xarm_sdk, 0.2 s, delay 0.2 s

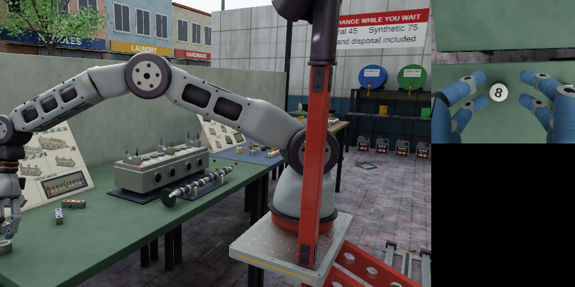R 910 465 61, 0 24 -97, 100 0 0, 44, tips 18 -30 147, 18 30 146, -18 30 147, -18 -30 147. Base. Camera 63 796 441, 52 -83 -20, -85 -53 2
arm.set_servo_cartesian([910.3, 465.1, 60.7, -179.9, -14.0, 89.8])
arm.set_gripper_position(296)
arm.move_thumb(18.5, -30.0, 146.8)
arm.move_index(18.4, 29.9, 146.3)
arm.move_middle(-18.4, 29.8, 146.8)
arm.move_ring(-18.4, -29.8, 146.6)
base.move(0.0, 0.0, 0.0)

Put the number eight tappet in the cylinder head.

arm.set_servo_cartesian([903.1, 468.1, 44.6, -180.0, -14.0, 89.8])
arm.set_gripper_position(284)
arm.move_thumb(18.5, -28.0, 146.8)
arm.move_index(18.4, 28.9, 146.3)
arm.move_middle(-18.4, 27.8, 146.8)
arm.move_ring(-18.4, -27.8, 146.6)
base.move(0.0, 0.2, 0.0)
